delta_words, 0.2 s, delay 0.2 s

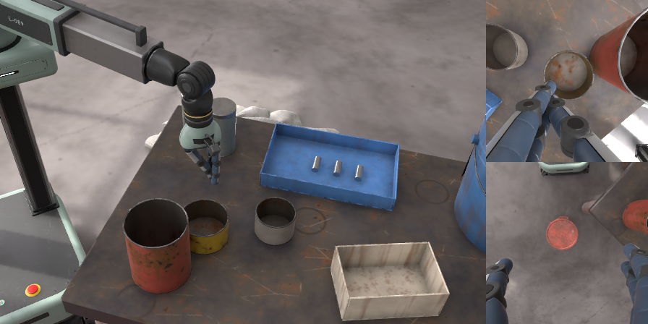R -464 659 603, 0 100 0, 87 0 49, 126, tips 0 -75 146, 12 74 147, -12 74 147. L -67 890 891, 4 99 -10, -90 -1 -43, 0, tips 0 -20 144, 12 -22 158, -12 -23 158. Camera 1813, 2 69 73, 100 -3 0

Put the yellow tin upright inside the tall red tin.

R right 0 L left 4 down 79 near 11 cw 6t500482487i500512498m500509499
